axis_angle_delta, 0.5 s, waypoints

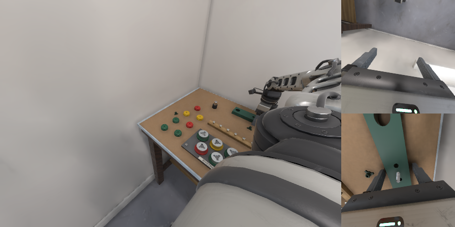R 117 -749 795, 0 1 -100, 0 -100 -1, 74. L 450 187 1143, 0 0 -100, 0 100 0, 110. Base. Head -46 40. Camera 99 -61 1265, 53 -55 -64, -72 -70 0

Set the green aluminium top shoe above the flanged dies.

right position: 0.0 0.0 0.0; gripper: 4.4
left position: 0.0 0.0 0.0
base: 0.0 0.0 0.0
head: 0.1 0.0
